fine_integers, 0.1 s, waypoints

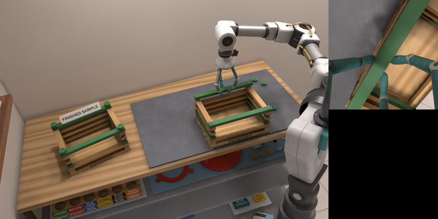R 518 -217 166, 1 0 -100, -84 54 -1, 29, tips 0 -22 200, 17 11 199, -17 11 199. Base. Camera -151 800 1144, 55 -50 -66, -74 -67 -11
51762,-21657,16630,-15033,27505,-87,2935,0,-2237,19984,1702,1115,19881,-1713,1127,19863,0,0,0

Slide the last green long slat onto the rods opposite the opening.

51692,-21673,15454,-15063,27544,9,1535,0,-1792,19888,1515,857,19828,-1505,878,19838,-10,53,-1
